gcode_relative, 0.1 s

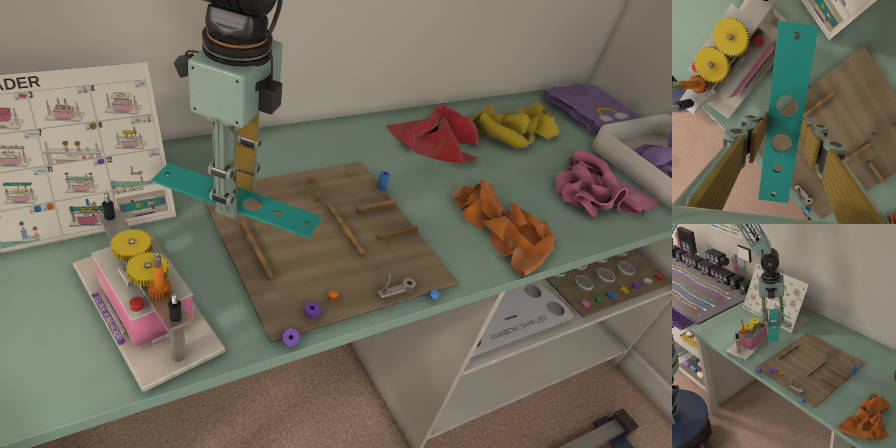R 687 36 212, 2 -1 -100, 100 5 2, 51. Base. Camera 78 -310 780, 72 20 -66, 39 -91 14

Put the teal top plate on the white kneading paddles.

G91 G1 X-22.2 Y15.8 Z6.7 A-0.1 B0.0 C-5.9 S41.4
